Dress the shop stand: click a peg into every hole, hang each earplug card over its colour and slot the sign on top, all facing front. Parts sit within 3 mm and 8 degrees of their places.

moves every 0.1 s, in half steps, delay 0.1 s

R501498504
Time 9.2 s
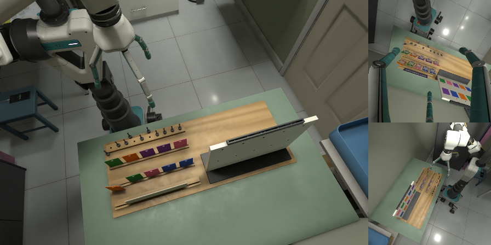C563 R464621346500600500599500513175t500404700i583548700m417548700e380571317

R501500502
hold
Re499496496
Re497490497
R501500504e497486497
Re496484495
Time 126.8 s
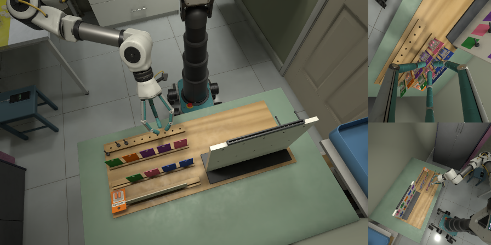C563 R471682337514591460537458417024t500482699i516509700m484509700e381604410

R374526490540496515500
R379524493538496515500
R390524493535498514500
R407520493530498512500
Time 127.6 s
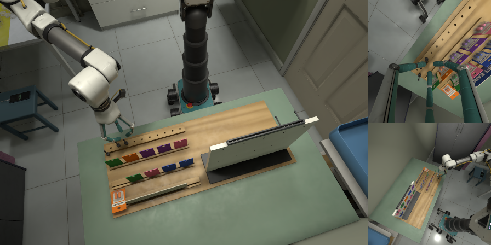C563 R436692336502600497544496410024t500482699i516509700m484509700e381601409

R499534503
R503520503501500502500
hold
R503500501
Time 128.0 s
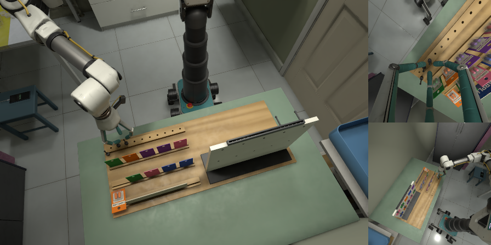C563 R435698336500600500544500410024t500482699i516509700m484509700e382603408

hold
hold
R501504502
R501512502e501498497
R501530502
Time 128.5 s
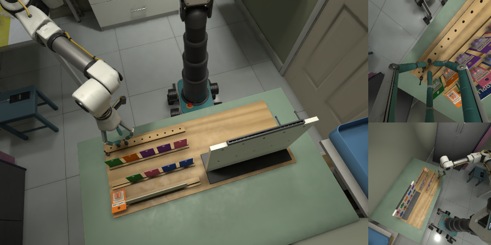C563 R435699336500600500544500410024t500482699i516509700m484509700e382603407

R501544502
R501556502
R501556502
R503546503
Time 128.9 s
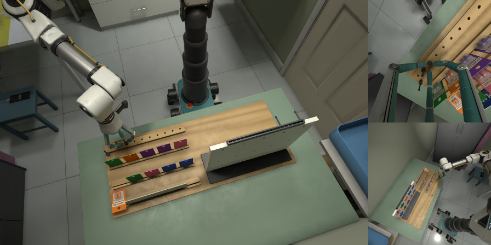C563 R435708336500600500544500410024t500482699i516509700m484509700e383605406

R501532504
hold
hold
R503498501
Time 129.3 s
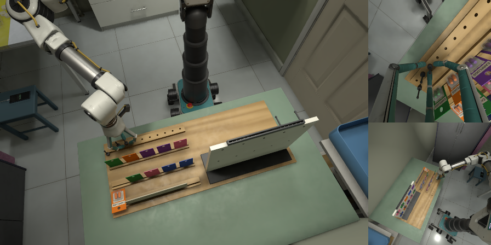C563 R435712336500600500544500410024t500482699i516509700m484509700e384607406

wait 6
Rt500504501i495497500m505497500
hold
Rt500505500i495497500
Rt500506500i495497500m505497500
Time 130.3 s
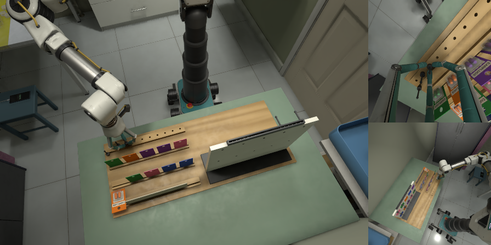C563 R435712336500600500544500410014t500486700i511506700m489507700e384607406

Rt500506500i495497500
Rt500502499i496498499m503498499
Rt500506497i491495496m508495496
R501498502t500510495i486492493m513492493
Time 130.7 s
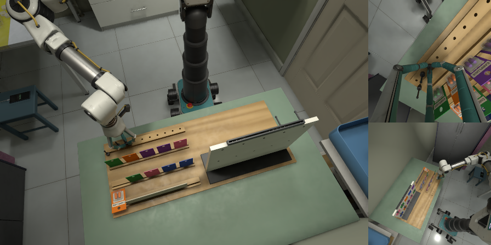C563 R435712336500600500544500410011t500487700i510506700m489506700e384607406

Rt500512495i485491493m515492493
Rt500511496m514492494
Ri486491494
hold
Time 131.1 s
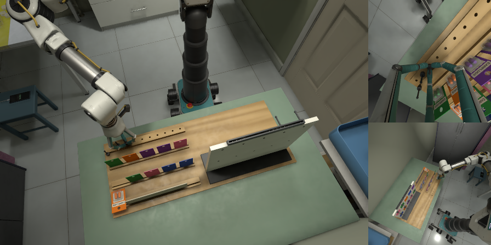C563 R435712336500600500544500410010t500488699i509506700m490506699e384607406

hold
R501486502
R501476502
R503458503496500500500
R506448504490502497500
R522446507483502494500
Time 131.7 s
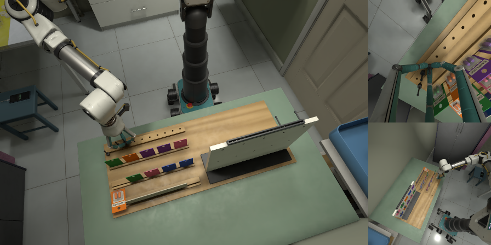C563 R435708336501600499544499410010t500488699i509506700m490506699e382605408

R541452508479502491500
R567458508475502490500
R591460508470502488500
R609458510463504486500
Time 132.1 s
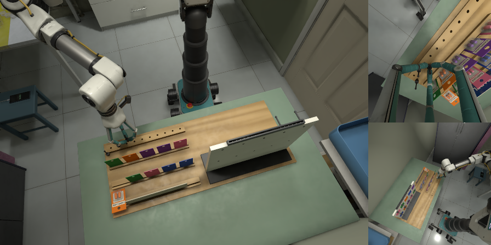C563 R442700336505599486542485410010t500488699i509506700m490506699e380603412

R621454514458504484500e496510512
R630452514457504482500
R634452513457504482500
R634452513457504482500
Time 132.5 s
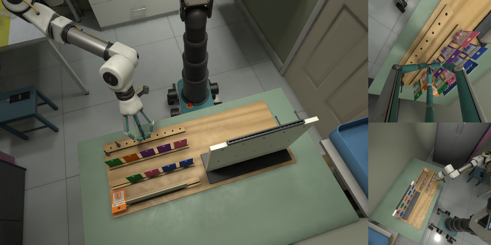C563 R463692336513592463538461416010t500488699i509506700m490506699e380607412

R631452512455504483500
R631452512455502483500
R632454509455502483500e551580472
R632454509455504483500e562586467
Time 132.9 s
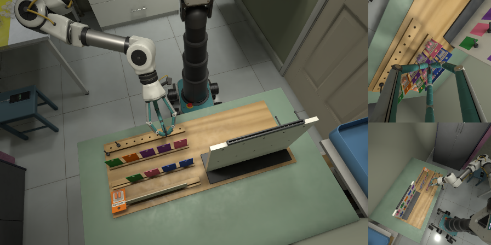C563 R485684336520579442531438428010t500488699i509506700m490506699e388619407

R632456509454504481500e575590467
R632456509454504481500e587596469
R632456509455504483500e596596472
R632456509455504483500e608594474
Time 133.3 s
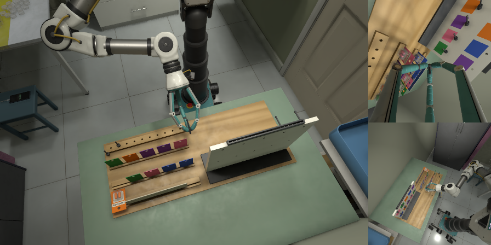C563 R508676336526559423522419446010t500488699i509506700m490506699e403636401

R631456507455504483500e614586478
R633456507455504483500e619578480
R631458507455504483500t500510497i486490493e622566483
R627460507456504485500e620554484
